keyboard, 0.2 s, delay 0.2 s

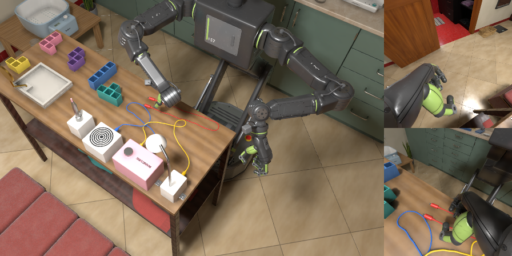R -114 1206 954, -44 89 8, 35 9 93, 17, tips 17 25 106, 17 69 108, 6 44 74, -10 40 66, -21 39 59. L 238 1125 586, -43 87 -24, -72 -17 67, 21, tips 17 -22 106, 17 -72 107, 7 -43 75, -10 -40 66, -22 -39 59. Base. Camera 1277, 2 83 56, 100 -3 0

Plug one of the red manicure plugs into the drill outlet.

R> a9 f8 w3 k1 x5 thumb 0 4 -1 index 0 -3 0
